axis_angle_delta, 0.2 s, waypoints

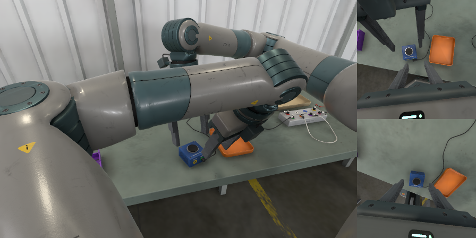R 452 -257 81, -19 9 -98, -45 -89 0, 86. L 370 -244 78, 38 -19 -91, -45 -89 0, 54. Camera 242 154 448, 43 -71 -56, -86 -52 0

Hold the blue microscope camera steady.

right position: -0.1 0.1 -1.7
left position: 0.3 -0.3 -1.8; gripper: 4.9
